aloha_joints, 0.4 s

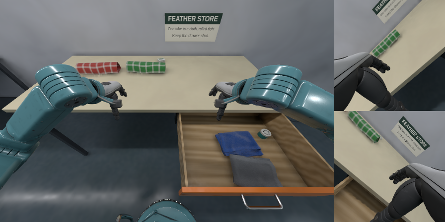R joints 76 51 -57 136 43 -97 69, 494 -191 953, 13 0 -99, 99 -1 13, 96, tips 15 -12 123, 22 106 124, 4 106 125. L joints 62 41 -40 135 35 -106 57, 496 185 953, 14 0 -99, -99 1 -14, 96, tips 15 12 123, 21 -101 126, 4 -106 126. Torso joints 218. Base. Head 0 49. Camera 184 1 1268, 66 0 -75, 0 -100 0
[1.084, 0.709, -0.705, 2.361, 0.618, -1.858, 1.002, 1.00, 0.015, 0.012, 0.123, 0.021, -0.101, 0.126, 0.004, -0.106, 0.126, 1.327, 0.885, -0.990, 2.366, 0.751, -1.702, 1.203, 1.00, 0.015, -0.012, 0.123, 0.022, 0.106, 0.124, 0.004, 0.106, 0.125, 0.218, 0.000, 0.000, 0.000, 0.002, 0.851]

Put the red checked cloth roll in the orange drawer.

[1.085, 0.707, -0.707, 2.361, 0.617, -1.860, 1.002, 1.00, 0.015, 0.012, 0.123, 0.021, -0.105, 0.125, 0.004, -0.105, 0.126, 1.326, 0.887, -0.989, 2.367, 0.752, -1.700, 1.203, 1.00, 0.015, -0.011, 0.123, 0.022, 0.106, 0.124, 0.004, 0.106, 0.125, 0.218, -0.002, 0.080, 0.000, 0.003, 0.851]
